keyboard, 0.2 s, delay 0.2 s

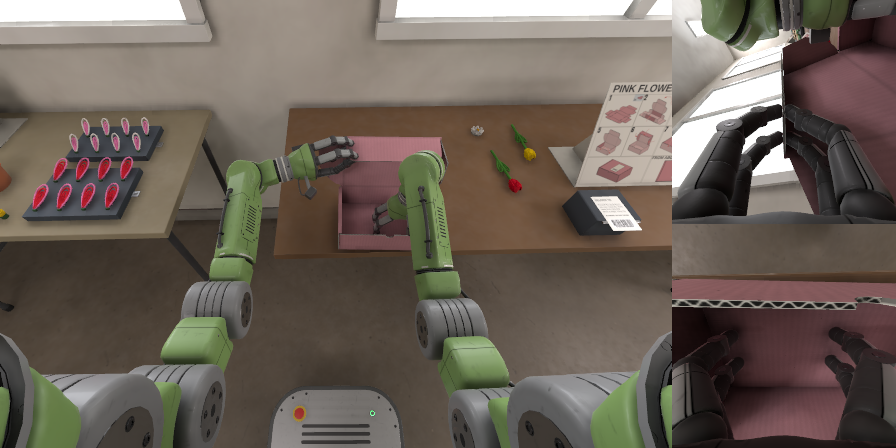R 175 682 474, -1 99 15, -100 -1 -3, 101, tips 19 -58 146, 18 58 147, -18 58 146, -18 -58 146. L 36 479 548, 95 -6 30, -3 95 31, 0, tips 19 6 145, 18 -7 145, -18 -6 147, -18 8 147. Base. Head 0 55. Camera 1462, 0 82 57, 100 0 0

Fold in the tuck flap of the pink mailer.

R> x15 L> a3 r9 s2 k12 l2 thumb 0 0 -1 index 0 0 1 middle 0 1 0
